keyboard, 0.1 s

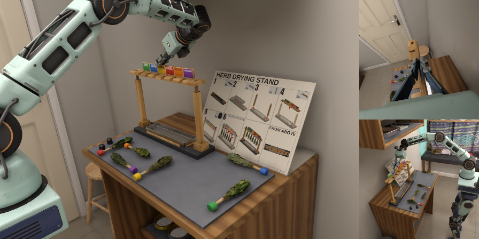R -96 201 1149, -54 55 64, 76 -1 65, 7. Base. Camera 529, -4 36 93, 100 10 0

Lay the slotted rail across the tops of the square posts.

> f2 x7
